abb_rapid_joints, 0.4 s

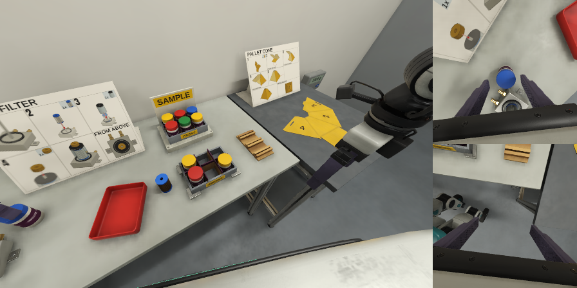R joints 82 89 -67 135 -79 101 29, 290 -350 179, 0 0 -100, 32 -95 0, 128. L joints 99 88 -102 93 90 -87 -22, 380 545 101, 0 0 -100, -44 -90 0, 77. Torso joints 400. Base. Camera 147 -14 516, 65 -12 -75, -18 -98 0
T_ROB_R: MoveAbsJ [82.0,89.0,-67.0,135.1,-79.5,100.7,28.6], vmax, fine, tool0;
T_ROB_R: g_MoveTo 127.6;
T_ROB_L: MoveAbsJ [98.7,87.9,-101.7,92.6,90.4,-87.2,-21.8], vmax, fine, tool0;
T_ROB_L: g_MoveTo 77.5;
Set_torso [399.6];
Set_base [0.0,0.0,0.0];

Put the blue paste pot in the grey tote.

T_ROB_R: g_MoveTo 128.0;
T_ROB_L: MoveAbsJ [98.5,87.9,-101.8,92.8,90.2,-86.8,-21.4], vmax, fine, tool0;
